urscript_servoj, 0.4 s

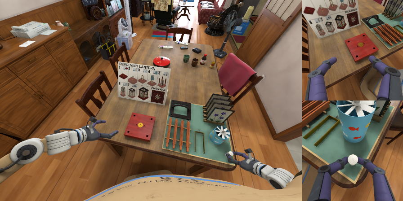R joints -35 27 27 74 -37 1 102, 195 -506 769, 62 9 -78, 14 -99 0, 17, tips 0 -17 145, 0 17 146. L joints 17 46 -46 109 -30 -26 140, 400 164 932, 51 -53 -68, -72 -69 0, 83, tips 0 50 146, 0 -49 147. Torso joints 642. Base. Head -9 51. Camera 88 -13 1505, 62 -10 -78, -16 -99 0
servoj([-0.6174, 0.4634, 0.4646, 1.2901, -0.6523, 0.0157, 1.7844]) # right
rq_move(221) # right
set_thumb([0.000, -0.017, 0.145]) # right
set_index([0.000, 0.017, 0.146]) # right
servoj([0.2921, 0.7991, -0.7979, 1.8988, -0.5203, -0.4618, 2.4458]) # left
rq_move(87) # left
set_thumb([0.000, 0.050, 0.146]) # left
set_index([0.000, -0.049, 0.147]) # left
set_torso([0.642])
set_base([0.000, 0.000, 0.0000])
set_head([-0.1575, 0.8909])

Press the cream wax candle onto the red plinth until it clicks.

rq_move(253) # right
set_thumb([0.000, 0.012, 0.129]) # right
set_index([0.000, -0.024, 0.120]) # right
rq_move(86) # left
set_thumb([0.000, 0.051, 0.147]) # left
set_index([0.000, -0.050, 0.147]) # left
set_base([0.000, 0.000, 0.0004])
set_head([-0.1588, 0.8918])
